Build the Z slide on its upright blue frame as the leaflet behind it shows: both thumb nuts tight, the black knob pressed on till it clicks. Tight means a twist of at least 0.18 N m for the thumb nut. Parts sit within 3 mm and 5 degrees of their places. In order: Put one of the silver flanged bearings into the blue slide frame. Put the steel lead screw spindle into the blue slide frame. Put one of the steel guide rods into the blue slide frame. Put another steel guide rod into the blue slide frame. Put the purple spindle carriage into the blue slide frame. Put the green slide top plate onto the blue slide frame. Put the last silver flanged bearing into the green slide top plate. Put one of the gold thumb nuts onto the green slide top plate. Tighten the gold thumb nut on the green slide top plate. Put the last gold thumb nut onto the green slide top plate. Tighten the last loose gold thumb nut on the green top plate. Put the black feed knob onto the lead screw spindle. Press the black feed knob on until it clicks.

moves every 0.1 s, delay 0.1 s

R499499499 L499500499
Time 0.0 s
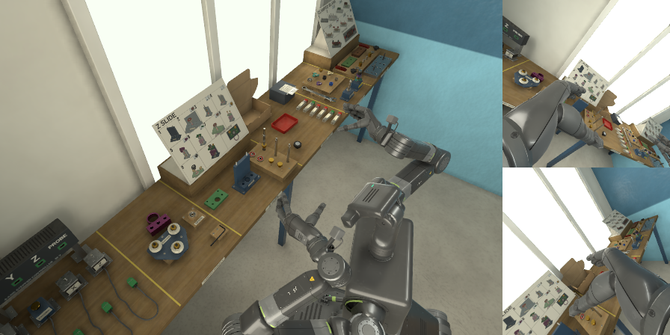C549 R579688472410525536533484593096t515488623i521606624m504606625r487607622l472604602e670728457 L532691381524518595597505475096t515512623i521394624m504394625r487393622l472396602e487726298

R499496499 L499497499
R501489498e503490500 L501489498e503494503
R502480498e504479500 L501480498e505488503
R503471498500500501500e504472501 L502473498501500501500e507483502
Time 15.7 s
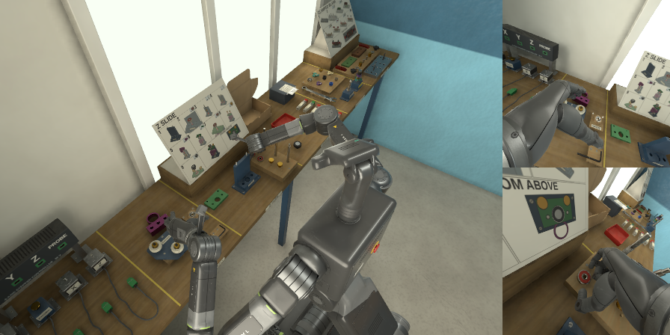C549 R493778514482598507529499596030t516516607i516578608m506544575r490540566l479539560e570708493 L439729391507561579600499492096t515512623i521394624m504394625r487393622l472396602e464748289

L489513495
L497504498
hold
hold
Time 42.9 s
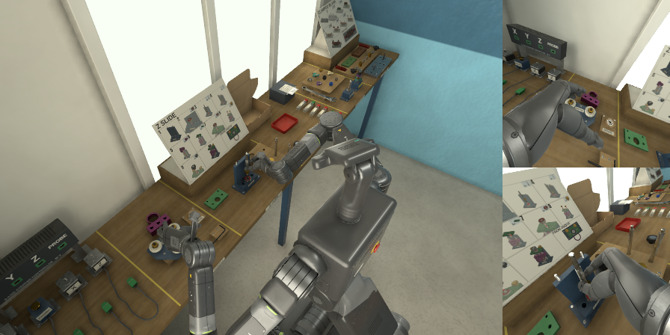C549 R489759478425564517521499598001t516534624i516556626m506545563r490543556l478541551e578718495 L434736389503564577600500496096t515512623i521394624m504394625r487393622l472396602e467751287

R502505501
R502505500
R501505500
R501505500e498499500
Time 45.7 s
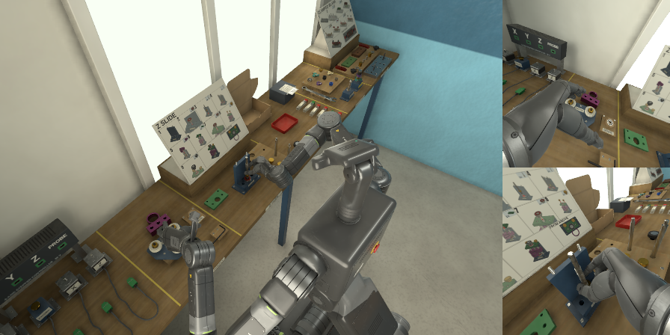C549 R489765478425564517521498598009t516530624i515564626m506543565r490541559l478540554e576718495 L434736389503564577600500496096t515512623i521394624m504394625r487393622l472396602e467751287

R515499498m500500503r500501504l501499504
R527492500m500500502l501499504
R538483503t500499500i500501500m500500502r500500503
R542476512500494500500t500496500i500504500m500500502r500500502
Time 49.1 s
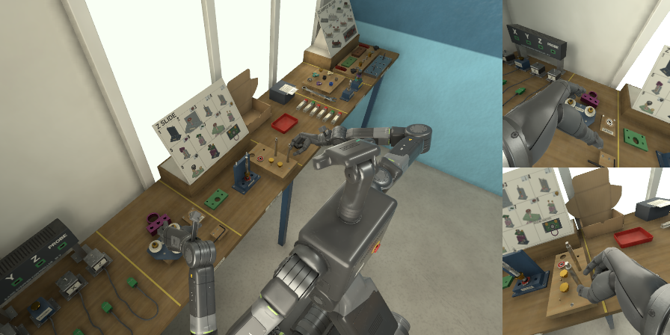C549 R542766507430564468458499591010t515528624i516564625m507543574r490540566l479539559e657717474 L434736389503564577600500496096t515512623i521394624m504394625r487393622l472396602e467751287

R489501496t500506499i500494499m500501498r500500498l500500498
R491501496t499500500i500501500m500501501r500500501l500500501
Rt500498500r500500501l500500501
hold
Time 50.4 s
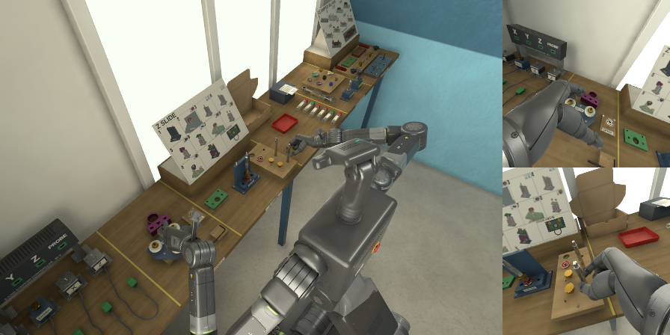C549 R538766505430564469458498591003t515534624i516558626m507544574r490540566l479539560e654717477 L434736389503564577600500496096t515512623i521394624m504394625r487393622l472396602e467751287

Rt500505498i500494497m500500498r500500499l500500499
Rt501511497i501490496m500500497r500500497l501500497
Rt501512496i502489495m500500497
R500496500t501512496i502489496m500500497r500500497l501501497
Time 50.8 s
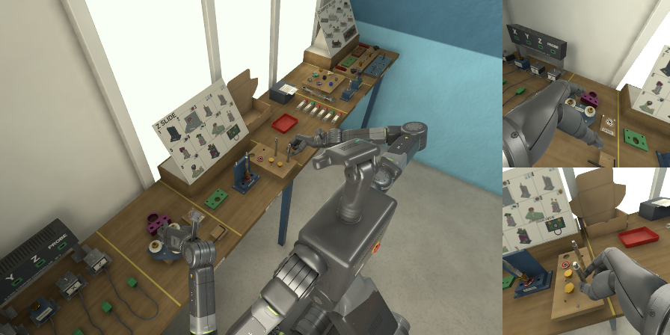C549 R538767505430564468458499591001t515535624i516557625m507544572r490540564l479539557e654717477 L434736389503564577600500496096t515512623i521394624m504394625r487393622l472396602e467751287

R500493500m500500497r500500497l501501497
Rm500500497r500500497
R499497500i502488496m500500497r500500497l500500498
hold
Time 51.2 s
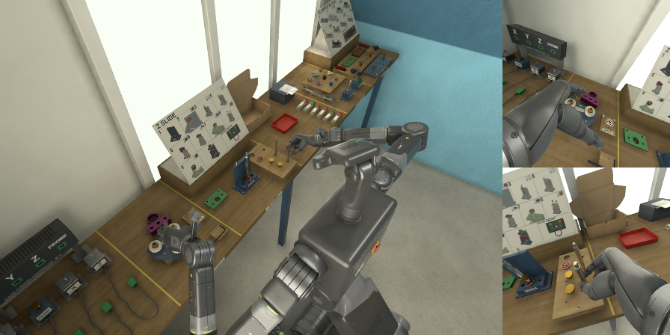C549 R538765505430564468458499591000t515535624i516557625m507544569r490540561l479540555e655717476 L434736389503564577600500496096t515512623i521394624m504394625r487393622l472396602e467751287

Rt502511497m500500497r500501497l500500498
hold
R499496501m500500497l500501498
R499491501
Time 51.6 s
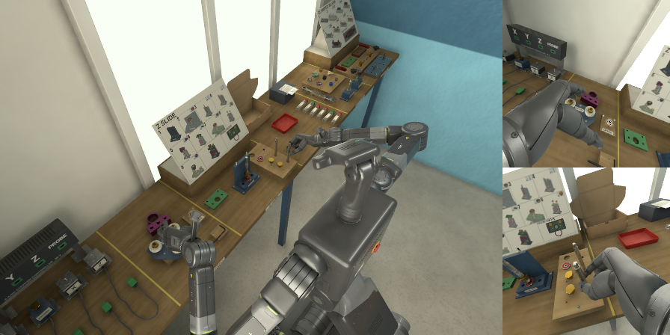C549 R538765505430564468458499591000t515535624i516557625m507544566r490541558l479540552e655717476 L434736389503564577600500496096t515512623i521394624m504394625r487393622l472396602e467751287

R499483500m500501497r499501499
R498475498
R492473495500503499500
R484478490499508499500r500501499l500501499
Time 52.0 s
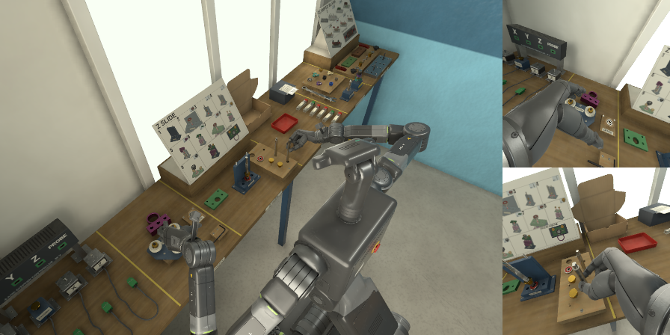C549 R537756505430565469459499591001t515535624i516557625m507545562r490542557l478541552e655717476 L434736389503564577600500496096t515512623i521394624m504394625r487393622l472396602e467751287

R477483486500513500500
R470488483500516500500
R464493480500517500500
R461498478500519500500e443483538
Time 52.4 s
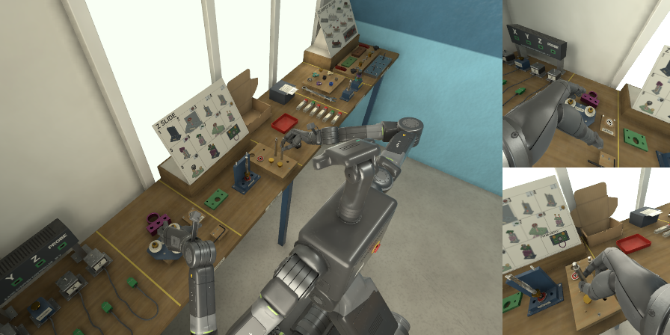C549 R528752499426565481475499597001t515535624i516557625m507545562r490542556l478542551e650715481 L434736389503564577600500496096t515512623i521394624m504394625r487393622l472396602e467751287

R461502477500519501500
R460504477500520501500
R459508476499520500500
R460508478500519500500
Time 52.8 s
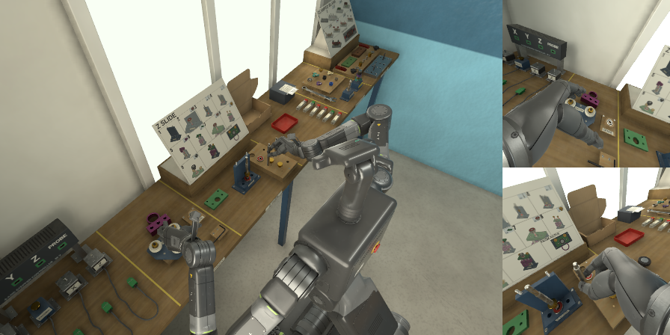C549 R510753489424565504504499600001t515535624i516557625m507545562r490542556l478542551e613709497 L434736389503564577600500496096t515512623i521394624m504394625r487393622l472396602e467751287

R465508480500517500500
R472508487500511500500e438502498
R479509494500505500500
R485508500
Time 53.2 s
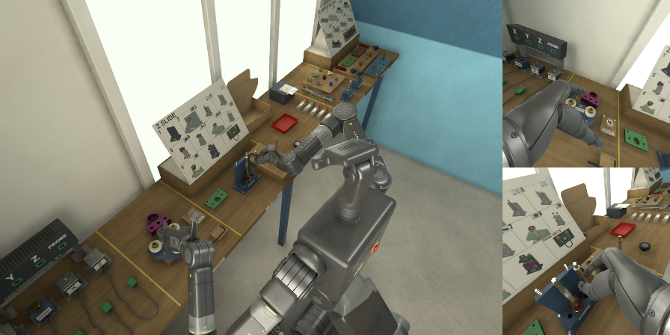C549 R497757484425565516521499598001t515535624i516557625m507545562r490542556l478542551e587710497 L434736389503564577600500496096t515512623i521394624m504394625r487393622l472396602e467751287

R490507502
R495503502
hold
Rt503512496r500501500
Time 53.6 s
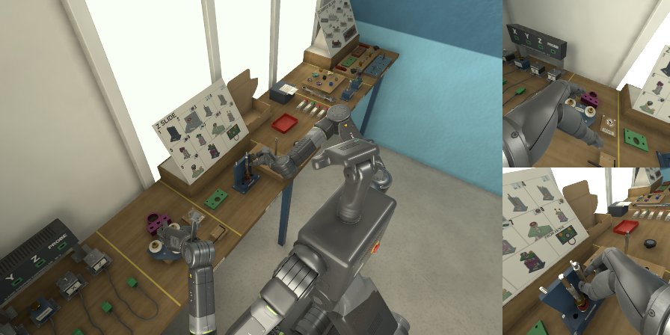C549 R494759484425565516521499598001t515535624i516557625m507545562r490542556l478542551e584711497 L434736389503564577600500496096t515512623i521394624m504394625r487393622l472396602e467751287

R501499500
hold
hold
hold
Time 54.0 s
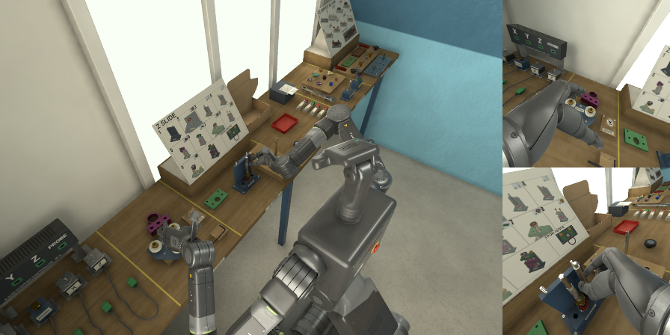C549 R494759484425565516521499598001t515535624i516557625m507545562r490543556l478542551e584711497 L434736389503564577600500496096t515512623i521394624m504394625r487393622l472396602e467751287

R502499500
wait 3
R502499501501500502500
R503501501504500505500
R503503501505500506500
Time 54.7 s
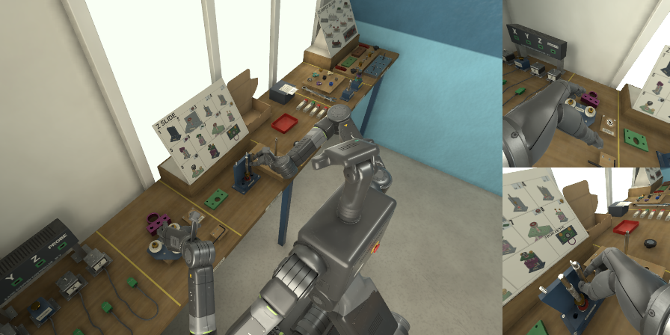C549 R495759484424563517521499598001t515535624i516557625m507545562r490543556l478542551e585712497 L434736389503564577600500496096t515512623i521394624m504394625r487393622l472396602e467751287

R502505500504500505500e498504500
R502505501503500503500e496499499
R501505500e495496499
R501505501e496496499
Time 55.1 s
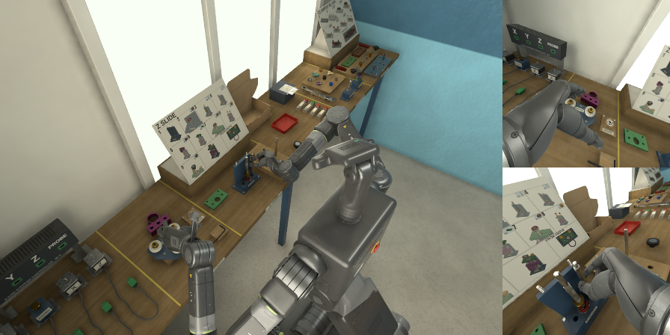C549 R495761485421557520521494598001t516535624i516557625m507545562r490543556l478542551e584712497 L434736389503564577600500496096t515512623i521394624m504394625r487393622l472396602e467751287

R501506501e496496499
R501499500e502502501
R501498500e503504501
Re501502500
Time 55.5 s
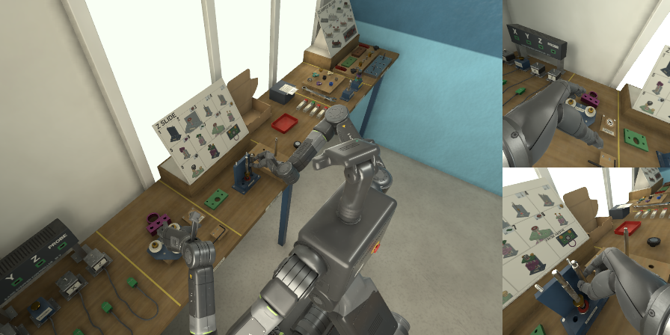C549 R495762485420557520521494598001t517535624i516557625m507545562r490543556l478542551e583711497 L434736389503564577600500496096t515512623i521394624m504394625r487393622l472396602e467751287

hold
hold
hold
R501497500
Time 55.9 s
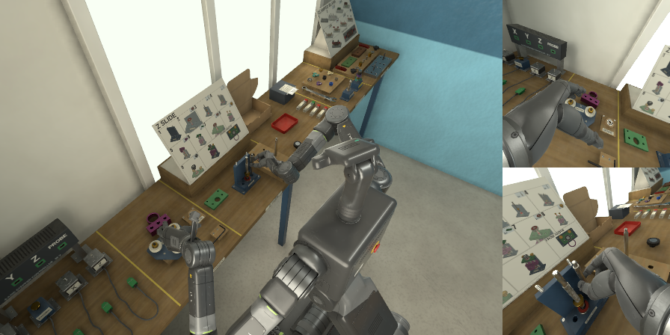C549 R495761485421557520521494598001t516536624i516557625m507545562r490543556l478542551e584712497 L434736389503564577600500496096t515512623i521394624m504394625r487393622l472396602e467751287

R501495500
R501494501
hold
hold
